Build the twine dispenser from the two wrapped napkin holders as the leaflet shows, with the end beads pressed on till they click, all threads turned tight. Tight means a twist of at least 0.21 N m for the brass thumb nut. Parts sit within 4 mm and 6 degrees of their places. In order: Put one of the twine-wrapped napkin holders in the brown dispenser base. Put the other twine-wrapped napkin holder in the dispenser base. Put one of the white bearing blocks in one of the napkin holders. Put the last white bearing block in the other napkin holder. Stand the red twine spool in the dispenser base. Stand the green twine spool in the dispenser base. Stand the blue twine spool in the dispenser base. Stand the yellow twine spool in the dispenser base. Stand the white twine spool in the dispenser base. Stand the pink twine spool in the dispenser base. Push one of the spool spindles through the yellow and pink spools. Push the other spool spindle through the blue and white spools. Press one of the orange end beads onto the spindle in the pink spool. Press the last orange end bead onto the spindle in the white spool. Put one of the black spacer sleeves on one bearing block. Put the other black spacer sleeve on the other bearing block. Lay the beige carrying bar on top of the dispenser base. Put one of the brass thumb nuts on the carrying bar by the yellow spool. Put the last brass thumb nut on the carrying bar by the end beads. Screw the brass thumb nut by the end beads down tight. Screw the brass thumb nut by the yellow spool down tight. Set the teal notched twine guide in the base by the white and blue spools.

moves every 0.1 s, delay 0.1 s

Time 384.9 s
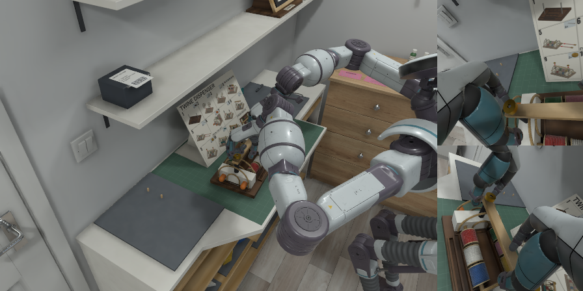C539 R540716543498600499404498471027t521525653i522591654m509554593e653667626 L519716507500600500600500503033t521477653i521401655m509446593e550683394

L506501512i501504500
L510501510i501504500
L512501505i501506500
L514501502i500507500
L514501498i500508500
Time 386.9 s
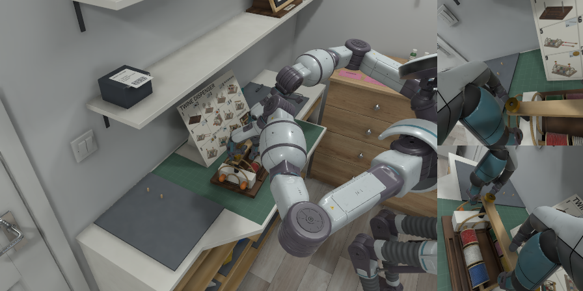C539 R540715543498600499404498471027t521525653i522590655m509554593e653666626 L520716506500600500600500503034t521477653i521400655m509446593e551682392

L502501513i501506500
L505501512i501505500
L509501510i501505499
L512501507i501507499
L513501503e498497504
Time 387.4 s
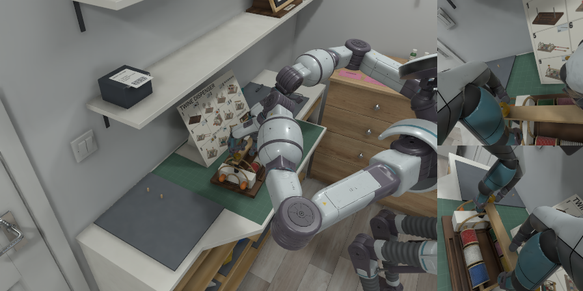C539 R540716543498600499404498471027t521525653i522590655m509554593e653667626 L521716511500600500600500503033t521477653i521402655m509446593e547684398

L514501499i500508499
L513501493i499508499
L510501489i499506500
L506501486
L502501485i498498501
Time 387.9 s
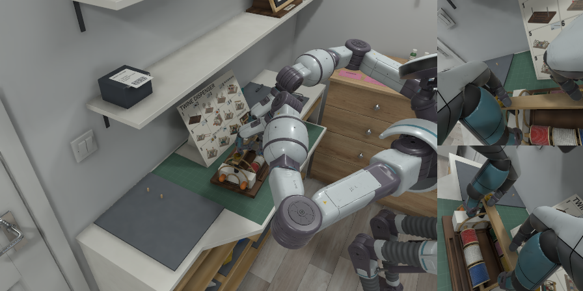C539 R540716543498600499404498471027t521525653i522591655m509554593e653667626 L528716511499600500600501502028t521477653i523412654m509446593e548683397

Ri500503500 L498502485i498496500
L494502486i498495500
L490502488i498493500
L487502490i498491501
Ri500502501 L484502494i497489501
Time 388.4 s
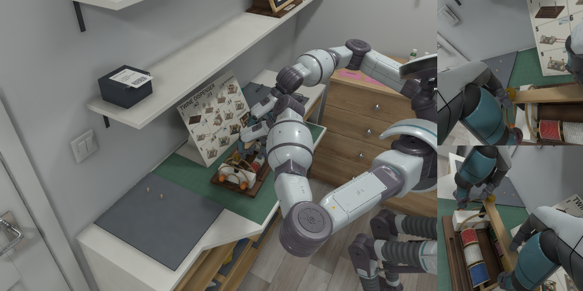C539 R540716543498600499404498471027t521525653i522592654m509554593e653667626 L527716504499600500600501502026t521477653i523415654m509446593e552681391

L482502499i497487501
Ri500501501 L482503505i497487501
L485502509i497489500
L489502512i498496500
L493501513i500502500
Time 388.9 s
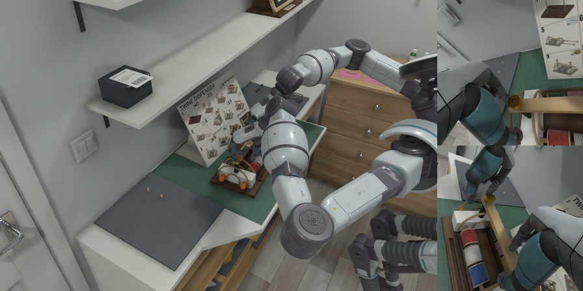C539 R540716543498600499404498471026t521525653i522590655m509554593e653666626 L521716504500600500600500503033t521477653i521401655m509446593e552682391

L497501513i501506500
L501501513
L505502512i501505499
L508501511i501505499
L511501508i501506499
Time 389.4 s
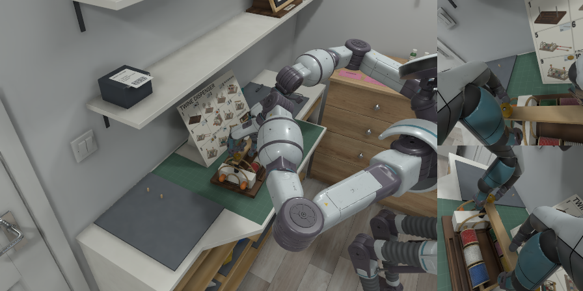C539 R540716543498600499404498471027t521525653i522590655m509554593e653667626 L520716510500600500600500503032t521477653i521403655m509446593e548683397

Ri500503500 L513501504i500507500
L514501499i500507500
L513501494i500507500
Ri499503501 L510501493i499506499
L504501494
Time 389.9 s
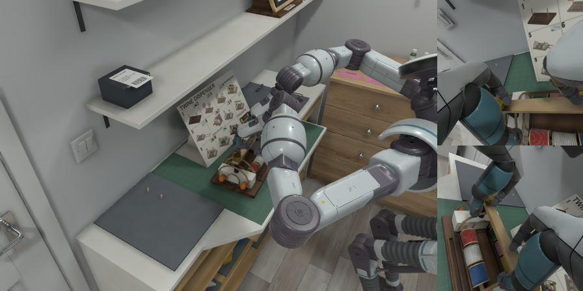C539 R540716543498600499404498471027t521525653i522591654m509554593e653667626 L526716512499600500600501502030t521477653i523408655m509446593e547684399

L500501497i498500500
Li499498500
Li498496500
Ri500502501 L498501498i498495500
L500501494i498494501
L501501489i498493501
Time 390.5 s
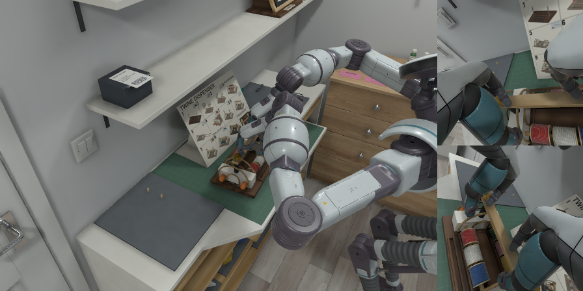C539 R540716543498600499404498471027t521525653i522591655m509554593e653667626 L528716511500600500600500502027t521477653i522412654m509446593e547683398

L499501484i498493501
Ri499502500 L496501484i498492501
L491502485i498491501
L487502488i497490500
L484502492i497488500
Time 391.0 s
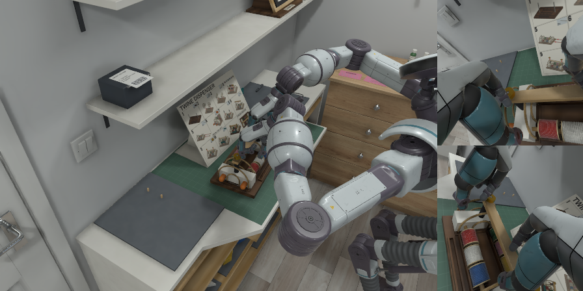C539 R540715543498600499404498471027t521525653i522591655m509554593e653667626 L528715505500600500600500502027t521477653i522412655m509446593e551682391

Ri500501500 L482502497i497486500
L482503502i497487500
L484502506
L488501510
L491501512i500506500
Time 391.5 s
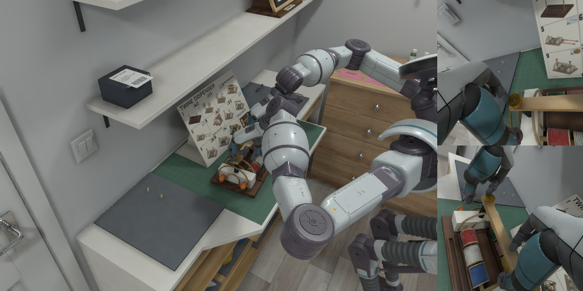C539 R540716543498600499404498471026t521525653i522590654m509554593e653667626 L521716503500600500600500503034t521477653i520399655m509446593e552682390

L495501513i501508500
L498501513i501507500e491499514
L503501513
L506501512i501504500
L510501510i501505500
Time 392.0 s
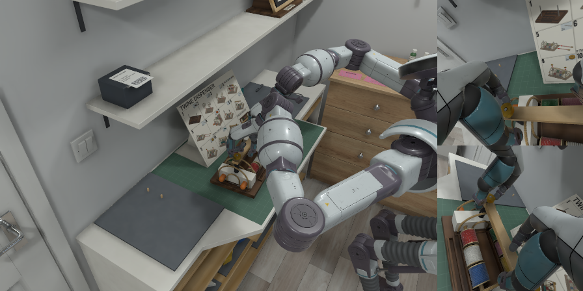C539 R540716543498600499404498471027t521525653i522590654m509554593e653667626 L519716510500600500600500503032t521477653i521404655m509446593e548682396

L512501506
Ri499502501 L514501502i500507499
L514501497
L513501493i499507499
L510501489
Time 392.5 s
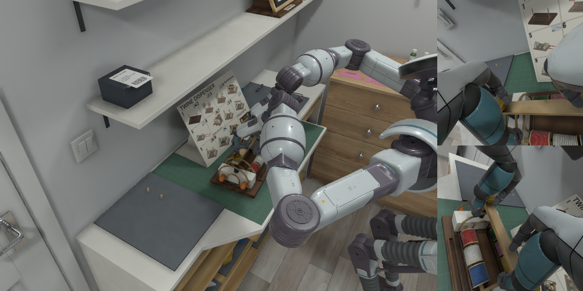C539 R540716543498600499404498471027t521525653i522591655m509554593e653667626 L525716513499600500600501502030t521477653i523407655m509446593e547683399

L505501486
L501501484i499499500
L497501485i499497500
L493501486i498495501
L489502489i498494501
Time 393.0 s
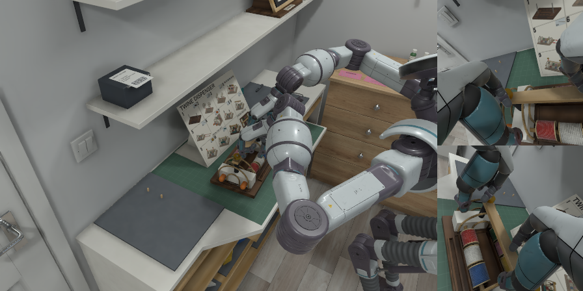C539 R540715543498600499404498471027t521525653i522591655m509554593e653667626 L528716506499600500600501503027t521477653i522413654m509446593e550682393

L486502491i498492501
L484502496i498490501
L482502501i497488501
L483503506i497488501
L486502510i498490500
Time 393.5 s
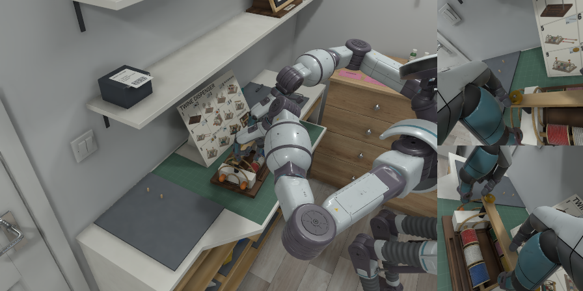C539 R540715543498600499404498471027t521525653i522591655m509554593e653667626 L523716502500600500600500503028t521477653i522411655m509446593e553681389

L490502513
L494501514i500501500
L498501514i500505500
L501501513i501505500
L505501512i501505499
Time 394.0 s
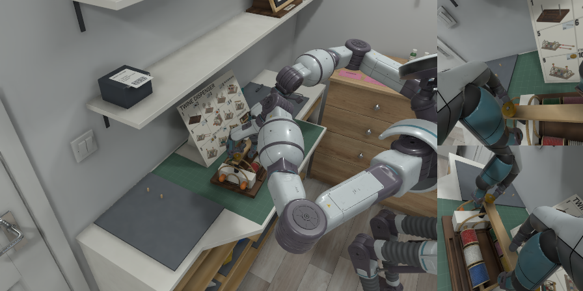C539 R540715543498600499404498471027t521525653i522590655m509554593e653667626 L519716508500600500600500503033t521477653i521402655m509446593e549683395

L509501510i501505499
Ri500503500 L512501506
L513501502i500506500
L514501498i500507500
L513501494
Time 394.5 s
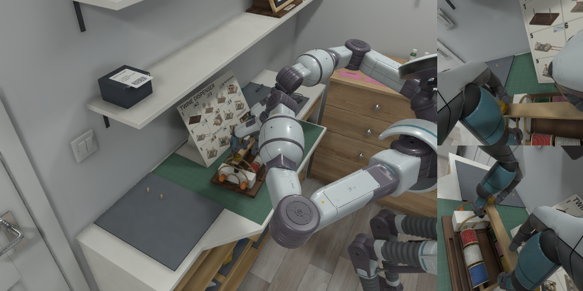C539 R540716543498600499404498471027t521525653i522591654m509554593e653667626 L523716513500600500600500503032t521477653i522404655m509446593e546684399

L510501489i499506499
Ri499502501 L506501486
L502501485i498500500
L498501485i498497500
L494501486i498495501
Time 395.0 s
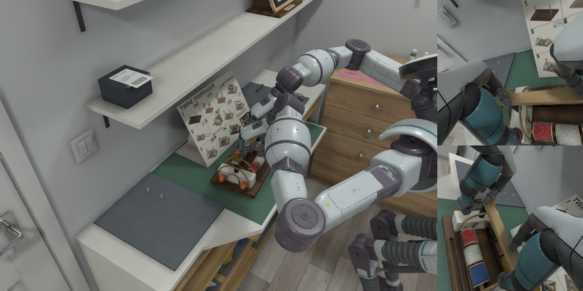C539 R540716543498600499404498471027t521525653i522591655m509554593e653667626 L529716508499600500600501502027t521477653i522413654m509446593e549683395

L490501488i498494501
L487502491i498493501
L484502494i498491501
L483502499i497489501
Ri500501500 L482503504i497486501
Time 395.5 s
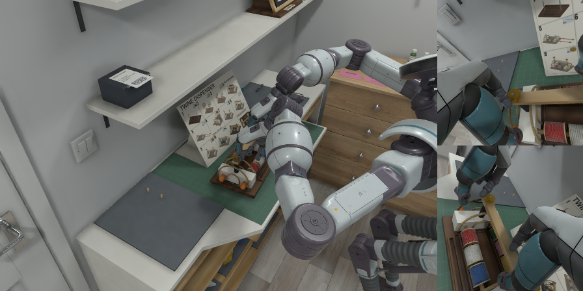C539 R540715543498600499404498471027t521525653i522591655m509554593e653667626 L525715503500600500600500503026t521477653i523416654m509446593e553681389

L483503510i497484501
L486503514i496482500
L490504517i497483500
Ri500498500 L494504519i497485500
L499504520
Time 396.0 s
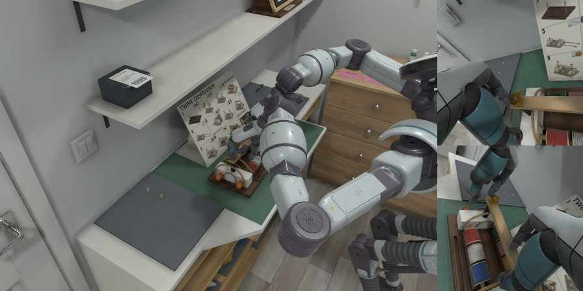C539 R540716543498600499404498471028t521525653i521594655m509554593e653667626 L520715505500600499600500505030t521477653i521407654m509446593e551683393

Ri500497500 L503504520i498493500e491500514
Ri500496500 L507503518i499499500
L511503516i500505500
Ri500497500 L514504511i501511501
Ri500497500 L515503507i502518501
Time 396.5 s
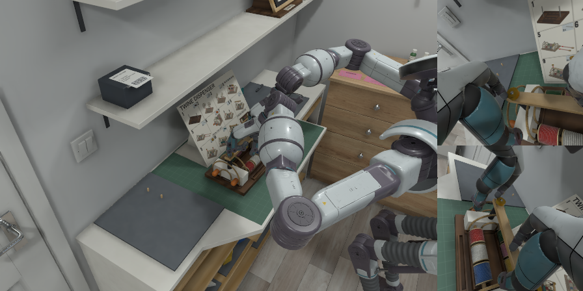C539 R540716543498600500404498471027t521525653i522592655m509554593e653667626 L522715510499600499600501507040t521477653i519387654m509446593e547683399

L515503503i502525501
L514504499i503529500
L508502492i501509499
L504501487i500499500
Ri500496500 L499500486
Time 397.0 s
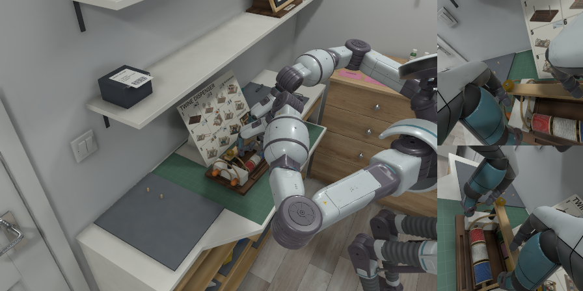C539 R540716543498600499404497471027t521525653i522592655m509554593e654667626 L528716510499600500600501503028t521477653i522412654m509446593e548683397

L495501487i500497500
Ri500496500 L491501489
L489501491
L489500491
L491500491
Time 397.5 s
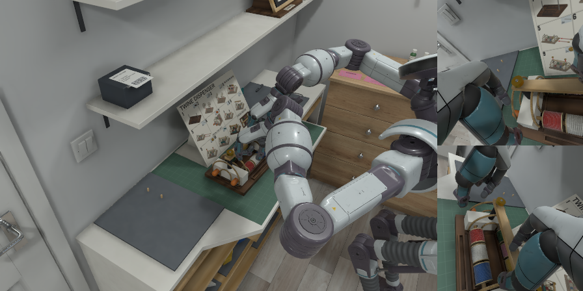C539 R540716543498600499404498471027t521525653i522591655m509554593e653667626 L526716503500600500600500503030t521477653i522407654m509446593e553681390

L495501494
L498501497
Ri501496500
hold
hold
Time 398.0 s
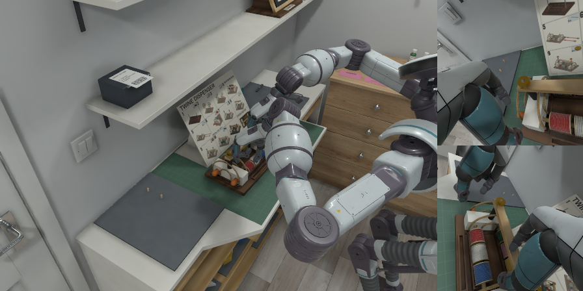C539 R540716543498600499404498471027t521525653i522591655m509554593e653667626 L524716501500600500600500503030t521477653i522407654m509446593e555681387

L498493501
L497486503
L491487507500502500500
L486494512500504501500
L481500515499505501500
Ri501495499 L481502516500505501500
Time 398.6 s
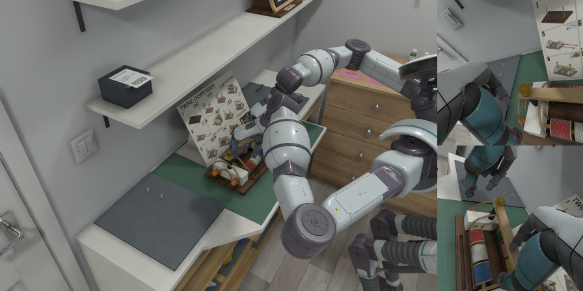C539 R540716543498600499404498471027t521525653i522591655m509554593e653667626 L521711503500600500600500500030t521477653i522407654m509446593e553681390

L481502515500505501500
L481501515500505502500
L481500515500506502500
L482501514501505501500
L489501509501503501500
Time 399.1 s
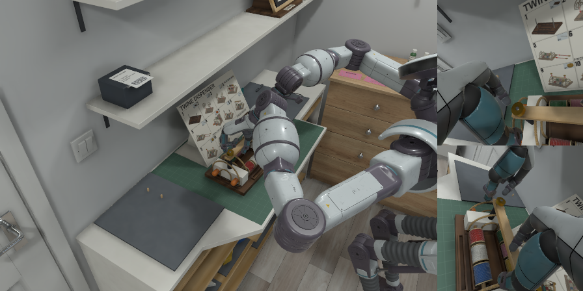C539 R540716543498600499404498471027t521525653i522591654m509554593e653667626 L511712511498600499600502491030t521477653i522407654m509446593e549683396

L495501504
hold
L499500500500500500500
hold
Ri501495500
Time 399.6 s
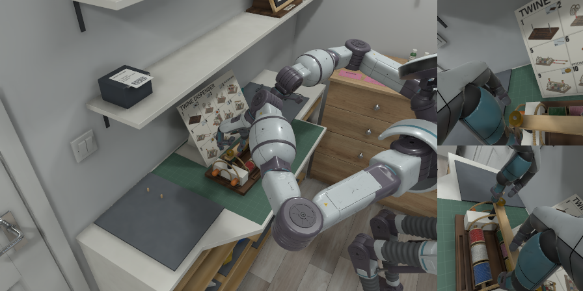C539 R540716543498600499404498471027t521525653i522591654m509554593e653667626 L509712513497600500599503489030t521477653i522407654m509446593e548683397

L500501500t500501501i500498501m500500501
Lt500509502i502489502m499498514
Lt500520502i504476502m498485539
Lt500530499i507474500m499450555
Ri501495500 Lt501523498i508480498m501436543
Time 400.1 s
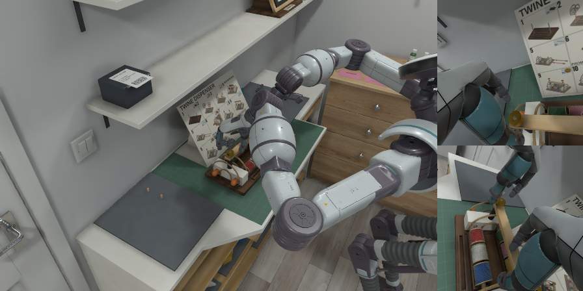C539 R540716543498600499404498471027t521525653i522591654m509554593e653667626 L509712513497600500599503488049t521487655i524393657m508443613e548683397

Lt500516497i507487497m502450518
Lm502474501
Li502497499m501486499
hold
hold
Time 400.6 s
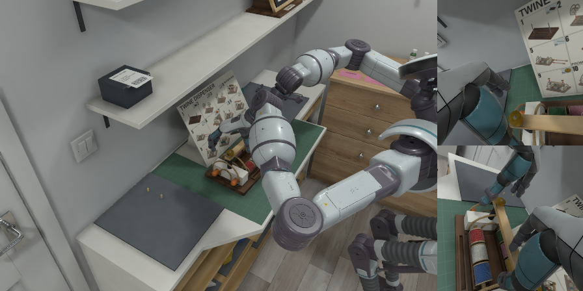C539 R540716543498600499404498471027t521525653i522591655m509554593e653667626 L509712513497600500599503488119t521514652i533372654m509374654e548683397

L499504500t500492501i500503500m500505500
L499507500t500489501i500506500m500509500
L499508500t500487501i500508500m500512500
L499508501t500489500i501507499m500511500
L500508501t500489500i501508499m500511500
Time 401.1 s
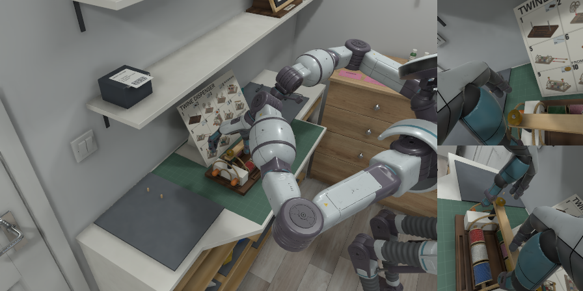C539 R540716543498600499404498471027t521525653i522591655m509554593e653667626 L509714513497600500599503489102t522503653i533380655m509380654e548684397

L500508501t500490500i500509499m500510500
Lt500490500i500510500m500510500
L499503500t500489500i500510500m500510500
Lt500489500i500510500m500511500
Lt500490500i500510500m500511500
